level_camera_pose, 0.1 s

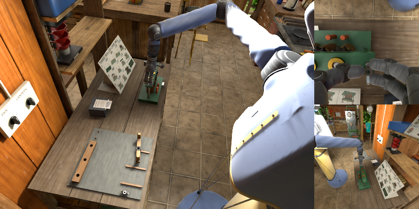R 14 916 1083, -4 100 -4, -22 -5 -98, 7, tips 0 -16 158, 15 13 159, -15 15 160. Base. Camera 1116, 5 73 69, 100 -7 0
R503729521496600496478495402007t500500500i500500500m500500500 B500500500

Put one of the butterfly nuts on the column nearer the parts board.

R503731521496600496478495402000t500504498i500497499m500497499
